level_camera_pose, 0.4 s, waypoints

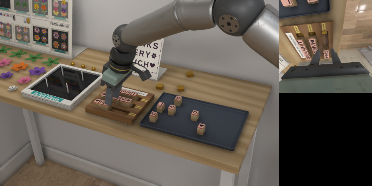R -112 642 965, -26 96 14, -46 0 -89, 35. Base. Camera 705, -2 55 84, 100 4 0
R472660491474596514454500411035 B500500500

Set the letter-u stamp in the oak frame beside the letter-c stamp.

R504660479474596513455500410035
